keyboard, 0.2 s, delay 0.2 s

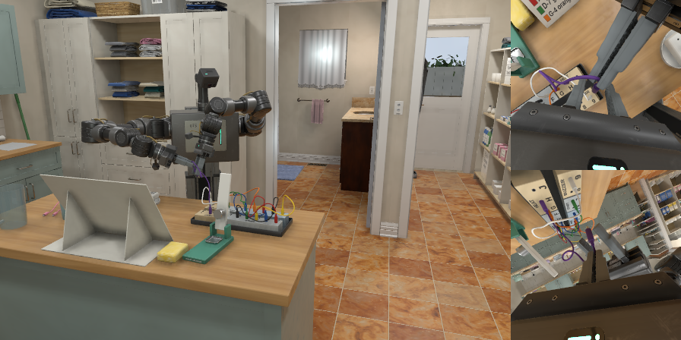R -270 398 1646, 93 37 6, 4 -24 97, 3. L -247 434 1651, -30 92 -26, -40 13 91, 36. Base. Camera 631, 0 25 97, 100 0 0

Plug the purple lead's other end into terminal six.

L> x35
